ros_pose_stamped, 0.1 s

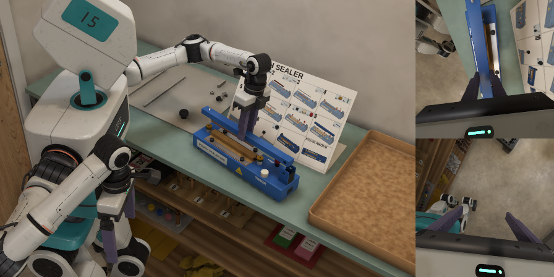R 261 -340 265, 0 0 -100, 0 -100 0, 128. L 490 252 145, -7 -10 -99, 56 82 -12, 30. Base. Camera 581 -1134 1250, -12 77 -63, 98 18 3
right_pose: {position: {x: 0.2608, y: -0.3396, z: 0.2652}, orientation: {x: 1.000, y: 0.000, z: 0.000, w: 0.000}}
right_gripper: {position: 0.1280}
left_pose: {position: {x: 0.4905, y: 0.2524, z: 0.1455}, orientation: {x: -0.292, y: -0.954, z: 0.058, w: 0.020}}
left_gripper: {position: 0.0296}
base: {forward: 0.0000, left: 0.0000, turn_left: 0.000}

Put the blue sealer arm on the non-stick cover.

right_pose: {position: {x: 0.2605, y: -0.3397, z: 0.2650}, orientation: {x: 1.000, y: 0.000, z: 0.000, w: 0.000}}
left_pose: {position: {x: 0.4903, y: 0.2532, z: 0.1406}, orientation: {x: -0.292, y: -0.954, z: 0.058, w: 0.020}}
left_gripper: {position: 0.0176}
base: {forward: 0.0000, left: 0.0001, turn_left: 0.000}
